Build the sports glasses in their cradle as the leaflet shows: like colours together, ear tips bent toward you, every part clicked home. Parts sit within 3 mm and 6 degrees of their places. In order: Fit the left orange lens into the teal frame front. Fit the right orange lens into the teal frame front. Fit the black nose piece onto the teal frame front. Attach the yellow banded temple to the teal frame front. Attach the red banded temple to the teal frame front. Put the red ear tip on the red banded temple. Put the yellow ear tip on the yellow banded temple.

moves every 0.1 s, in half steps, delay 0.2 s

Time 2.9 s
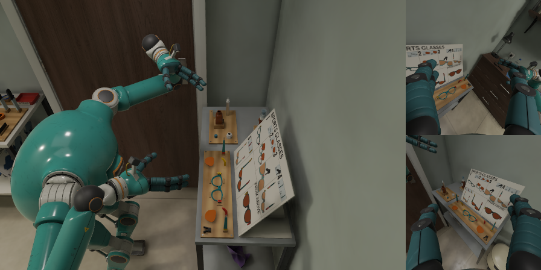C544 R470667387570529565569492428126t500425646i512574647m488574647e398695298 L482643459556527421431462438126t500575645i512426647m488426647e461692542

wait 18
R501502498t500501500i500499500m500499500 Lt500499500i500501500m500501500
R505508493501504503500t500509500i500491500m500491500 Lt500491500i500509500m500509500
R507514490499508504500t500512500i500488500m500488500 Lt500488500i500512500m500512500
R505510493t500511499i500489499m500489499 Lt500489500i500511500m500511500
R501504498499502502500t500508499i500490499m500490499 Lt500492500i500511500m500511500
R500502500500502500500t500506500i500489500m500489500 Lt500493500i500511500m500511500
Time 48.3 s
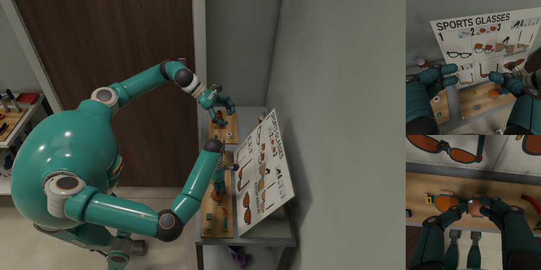C544 R510745427511599502513501401022t500480645i512519647m488519647e469700360 L522687466573561470463499407051t500534631i512467632m488466632e456682548

R497498493499502497500t500497501i500502500m500501500
R490486486498502492500t500496501
R479482474500502483500
R469486464500504476500t500499500
R466492455500506468500t500501500
R468496451499508466500
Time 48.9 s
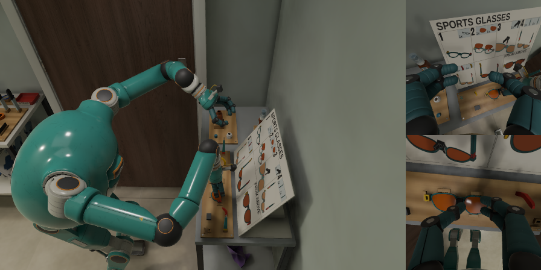C544 R508743423517598502512500401026t500477646i512521647m488520647e468700355 L522687466573561470463499407051t500534631i512467632m488466632e456682548

R473498447501508467500
R480498448502506465500e464498436
R487498448501506464500
R492498448499506466500
R498498450501508467500e458532454
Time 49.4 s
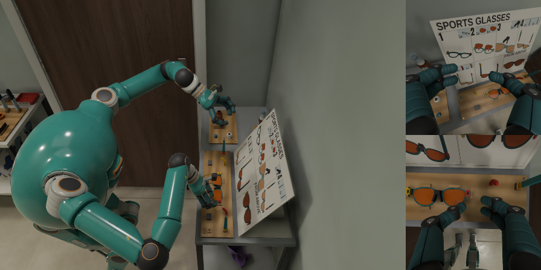C544 R501741410548588501505498400026t500478646i512521647m488521647e459701336 L522687466573561470463499407051t500534631i512467632m488466632e456682548

R502498448502508465500e452550457
R506500446501508464500e447548457
R510500446499506463500e445540460
R516500453499506466500e447536464
R521500456500506468500e452536472
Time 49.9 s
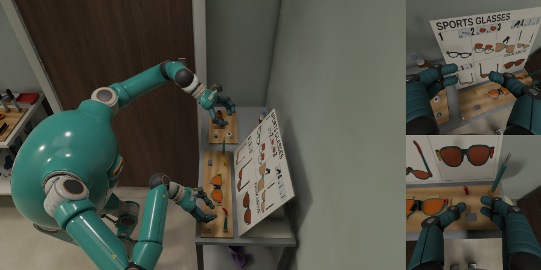C544 R501740395574567497497499400026t500478646i512521647m488521647e446709323 L522687466573561470463499407051t500534631i512467632m488466632e456682548

R525504467500504476500e461536483
R526508477500502486500e470534494
R515506489500502493500
R505504496
hold
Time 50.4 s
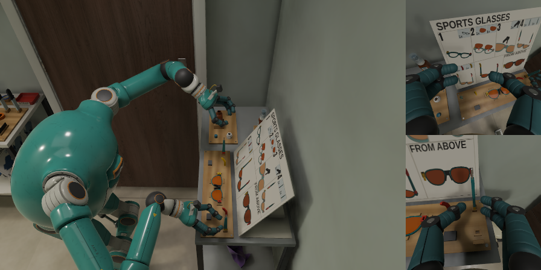C544 R507740385588547494493500400026t500478646i512521647m488521647e434718317 L522687466573561470463499407051t500534631i512467632m488466632e456682548

hold
R509504501t500504500i500496500m500495500
R518506502t500505500i500495500m500494500e500518507
R520508502503500499500t500505500i500495500m500494500e498524511
R516506501t500505500i500495500m500494500e497518508
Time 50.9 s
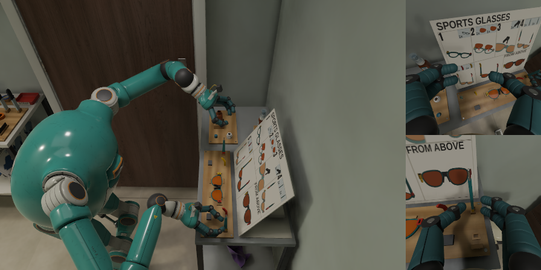C544 R509741384588546493492500400024t500479646i512520647m488520647e434719317 L522687466573561470463499407051t500534631i512467632m488466632e456682548

R507504500500500500500t500505500i500495500m500494500e499510504
R503500499t500505500i500495500m500494500
Rt500505500i500495500m500494499
Rt500505500i500495500m500494499
Rt500501500i500495500m500498499
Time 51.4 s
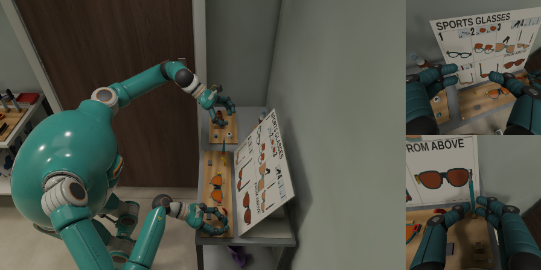C544 R512742384588546494492501400008t500487646i512513647m488511647e434723319 L522687466573561470463499407051t500534631i512467632m488466632e456682548

Ri500494500
R500494500t500505498i500497499m500495498
R499486502t500512495i500494497m500491497e499508504
R494478508t500518491i500491494m500487494e501522513
R486476520t500517491i500489494m500486494e506534523
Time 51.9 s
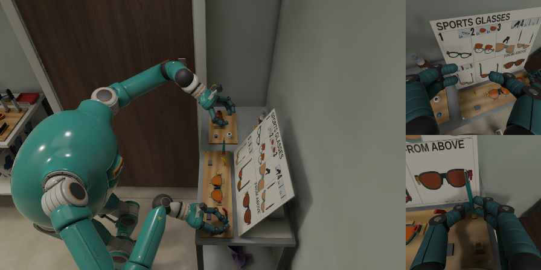C544 R512741384589546494492501400003t500488646i512507647m488509647e434723319 L522687466573561470463499407051t500534631i512467632m488466632e456682548

R473480542i500488494e514552546
R461488563t500516493e519572571
R457492580e520586601
R460496589e517588621
R470498596e512578634
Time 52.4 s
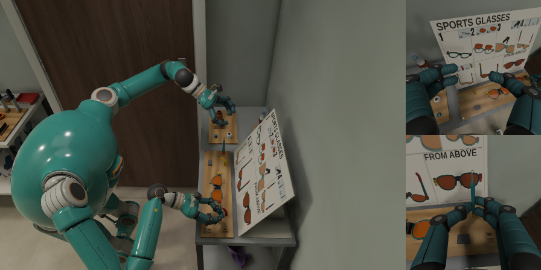C544 R507736393589546494493501400000t500491645i512508646m488508647e437735329 L522687466573561470463499407051t500534631i512467632m488466632e456682548

R482498600498500499500e504564639
R494498600e494550636
R503500602e485538635
R514500600e478528628
R521500597e476516617
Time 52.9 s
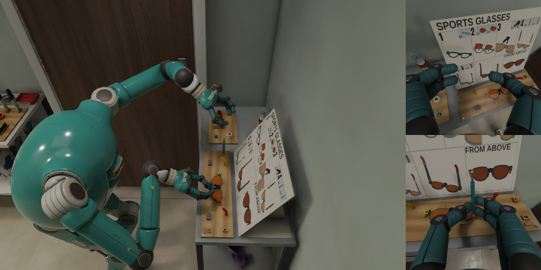C544 R500735419589546494492501400000t500491645i512508646m488508647e439754365 L522687466573561470463499407051t500534631i512467632m488466632e456682548

R526502589e490498592
R528504575e507484561
R525508556
R517510539
R508506520501498498500
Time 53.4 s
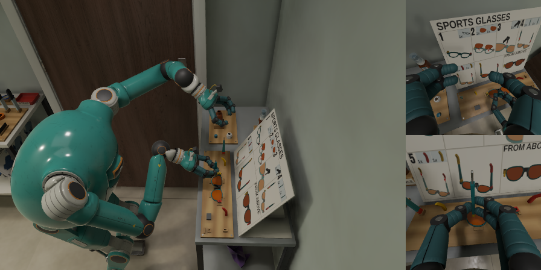C544 R507735444589546493492501400000t500491645i512508646m488508647e436756393 L522687466573561470463499407051t500534631i512467632m488466632e456682548

hold
hold
hold
R504504498497496501500
R507508497493494503500
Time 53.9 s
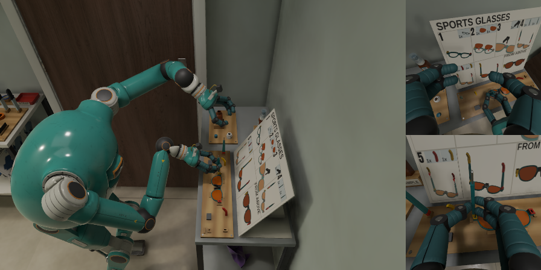C544 R509737449589545494493501400000t500491645i512508646m488508647e437755397 L522687466573561470463499407051t500534631i512467632m488466632e456682548

R505510496
R501508498
R500508500
R500506500
hold
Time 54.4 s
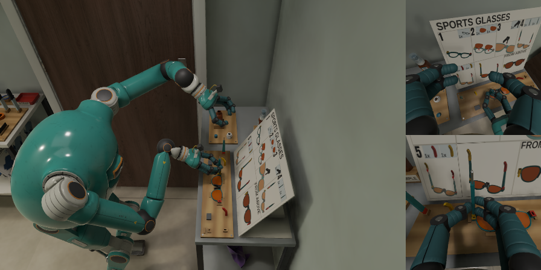C544 R510738449589546495495498400000t500491645i512508646m488508647e437755395 L522687466573561470463499407051t500534631i512467632m488466632e456682548

R500500500500498500500
hold
hold
R500506500
R500512500
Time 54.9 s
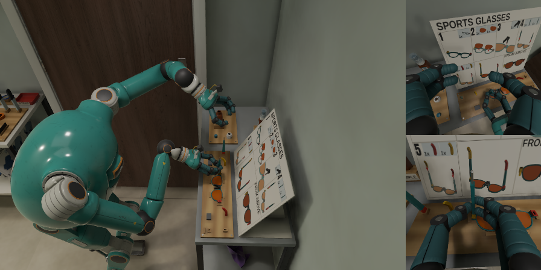C544 R510739449589546496496498400000t500491645i512508646m488508647e436756394 L522687466573561470463499407051t500534631i512467632m488466632e456682548

R500512500
R500510500
R500510500
hold
hold
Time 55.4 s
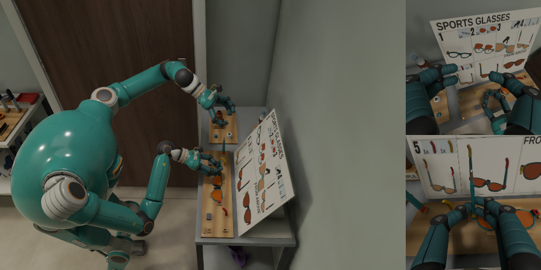C544 R510741449589546496496498400000t500491645i512508646m488508647e436756394 L522687466573561470463499407051t500534631i512467632m488466632e456682548

R500506500t500508497i500494498m500493497
R500504500t500499500i500499500m500499500
Rt500499500i500501500m500501500
Rt500498500i500503500m500503500
R500502500t500497500i500504500m500504500
R497498501t500492499i500508499m500509499
R483494500t500490500i500510500m500510500e500500500
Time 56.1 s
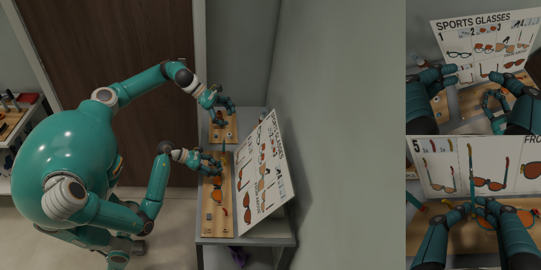C544 R510741449589546496496498400005t500488646i512511647m488511647e435757394 L522687466573561470463499407051t500534631i512467632m488466632e456682548

R468490505t500492500m500508500e497502505
R465490527501502498500e494498523
R468492553501502496500e479498551
R487494579501502496500e475490575
R505498595503504495500e489474580
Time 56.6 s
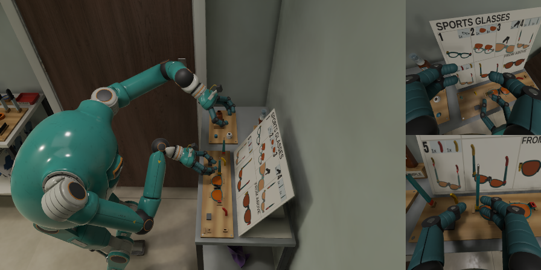C544 R503739453589545495495499400025t500478646i512521647m488521647e435757396 L522687466573561470463499407051t500534631i512467632m488466632e456682548

R520498594503504495500e508460569
R529498581502502494500e523456552
R536502557e521464534
R536508532e514476519
R521506515503500499500e507488507
